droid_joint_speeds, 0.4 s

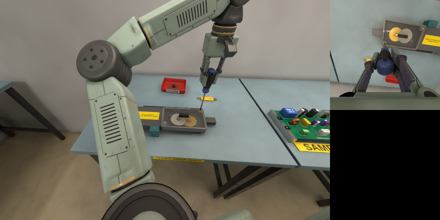R joints -11 117 67 90 61 110 103, 574 -302 217, 0 0 -100, 22 98 0, 31. Torso joints 586. Base. Head -17 45. Camera 234 -24 458, 68 -21 -71, -29 -96 0

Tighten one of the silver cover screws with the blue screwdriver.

[-0.05, 0.11, 0.08, 0.01, -0.10, -0.10, -2.13, 1.00, -0.002, 0.000, 0.000, 0.000, 0.00, 0.00]
